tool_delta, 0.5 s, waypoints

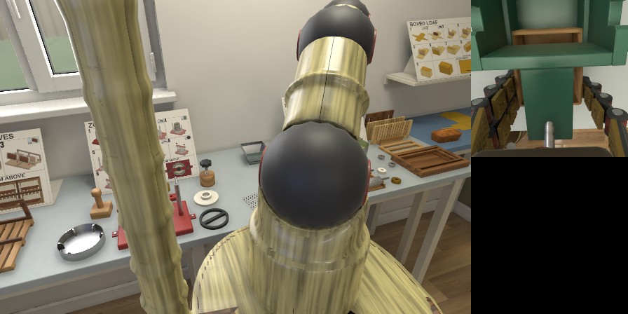R 329 635 970, 0 100 0, 95 0 30, 72. Base. Camera 690, -2 48 88, 100 4 0

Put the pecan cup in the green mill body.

R523499501500500500491
